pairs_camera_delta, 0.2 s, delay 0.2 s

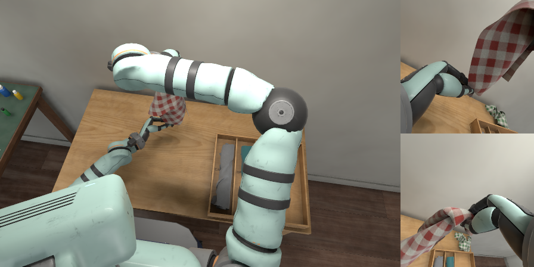R -75 -160 691, 8 30 95, 53 -82 21, 0, tips 12 40 102, 17 48 105, 4 44 104. L -109 -34 928, 99 -6 11, 11 88 -46, 0, tips 11 -41 104, 19 -42 106, 4 -43 107. Base. Camera 985, 3 -47 -88

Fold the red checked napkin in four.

R: position x=+1 y=+0 z=-1 rotation rx=-0.1 ry=+0.0 rz=+0.0 thumb thumb_x=+4 thumb_y=+21 thumb_z=-12 index index_x=-1 index_y=-19 index_z=-9 middle middle_x=+0 middle_y=-7 middle_z=-4 | L: position x=+1 y=+1 z=-1 rotation rx=-0.1 ry=-0.1 rz=-0.1 thumb thumb_x=+6 thumb_y=-26 thumb_z=-15 index index_x=-3 index_y=+21 index_z=-11 middle middle_x=+1 middle_y=+14 middle_z=-8 | base forward=+0 left=+0 turn_left=+0.0
